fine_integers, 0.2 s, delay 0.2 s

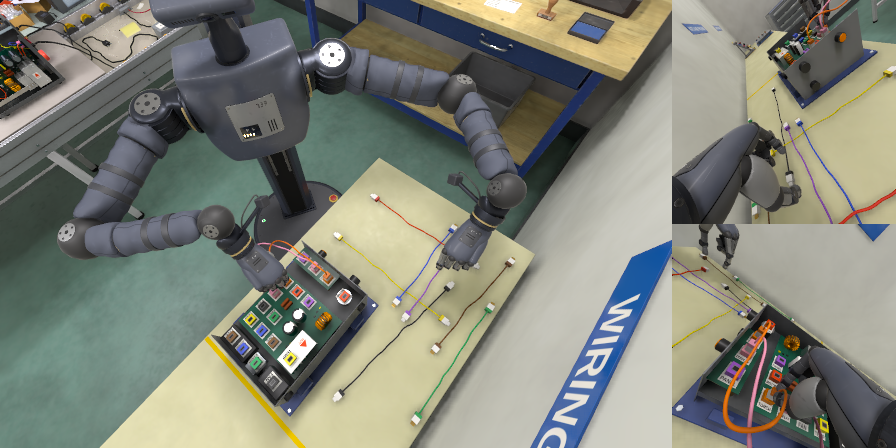R 500 -59 122, 5 6 -100, 88 47 8, 0, tips 15 38 124, 16 53 126, 7 45 63, -10 42 56, -22 42 51. L 578 354 98, 2 -3 -100, -52 86 -4, 33, tips 15 -14 124, 15 -79 126, 6 -44 74, -10 -40 66, -21 -39 60. Base. Camera 762 62 862, -44 6 -90, 30 95 -8
49988,-5898,12238,16066,26787,1257,0,1527,3805,12433,1640,5292,12554,657,4487,6277,-976,4244,5605,-2160,4178,5121,57765,35427,9761,-8401,30163,-558,3258,1498,-1391,12431,1497,-7912,12566,598,-4385,7386,-984,-4002,6611,-2111,-3867,5952,0,0,0

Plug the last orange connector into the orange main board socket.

50032,-5906,12519,16141,26884,982,40,1619,4942,12011,1813,4268,12138,655,4449,6326,-977,4237,5597,-2112,4150,5157,59451,42676,4976,-8446,30115,-705,3217,1505,-1400,12432,1532,-7874,12551,578,-4390,7356,-988,-3991,6606,-2086,-3871,5962,-5,0,-4
